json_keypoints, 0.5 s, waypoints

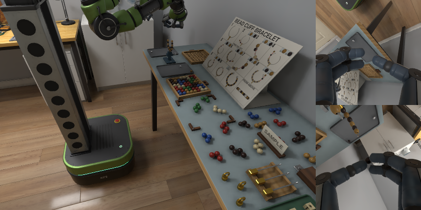R 542 42 1000, -10 71 -70, -89 24 38, 3, tips 0 -11 129, 12 11 131, -12 8 130. L 474 343 961, 0 -50 -87, 71 61 -35, 13, tips 0 15 130, 12 -15 131, -12 -14 131. Base. Camera 190 -990 1308, 20 75 -63, 97 -26 0
{"right": {"points": [554.0, -43.0, 1083.9, 551.8, 39.3, 995.9, 531.4, 44.8, 1004.6], "thumb": [0.0, -10.8, 129.3], "index": [11.5, 10.6, 131.4], "middle": [-11.5, 7.8, 130.0]}, "left": {"points": [473.9, 402.8, 1065.2, 485.3, 352.8, 955.5, 462.2, 332.9, 967.0], "thumb": [0.0, 15.3, 129.6], "index": [11.5, -14.6, 131.2], "middle": [-11.5, -14.0, 130.6]}, "base": [0.0, 0.0, 0.000]}

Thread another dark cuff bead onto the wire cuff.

{"right": {"points": [547.0, -80.7, 1039.2, 548.0, 16.2, 967.7, 530.5, 21.8, 978.2], "thumb": [0.0, -9.8, 128.8], "index": [11.5, 8.7, 130.5]}, "left": {"points": [474.0, 402.9, 1065.2, 485.1, 352.8, 955.5, 462.4, 333.1, 966.9], "thumb": [0.0, 15.4, 129.6], "index": [11.5, -14.9, 131.2], "middle": [-11.5, -13.7, 130.9]}, "base": [0.1, 0.0, 0.000]}
